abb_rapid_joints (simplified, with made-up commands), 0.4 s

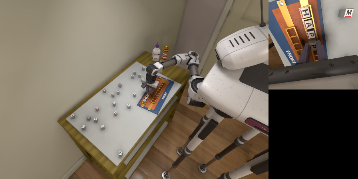R joints 64 92 -80 137 99 -95 -27, 562 24 68, 0 0 -100, 98 18 0, 19. Torso joints 687. Base. Camera 191 680 967, 40 -51 -76, -78 -63 1
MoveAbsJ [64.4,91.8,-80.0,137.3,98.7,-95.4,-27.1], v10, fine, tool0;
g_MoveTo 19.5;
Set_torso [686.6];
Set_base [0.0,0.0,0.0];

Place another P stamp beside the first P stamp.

MoveAbsJ [64.5,90.7,-82.3,137.7,96.2,-94.6,-27.0], v40, fine, tool0;
g_MoveTo 0.4;
Set_base [-0.2,-0.1,0.0];
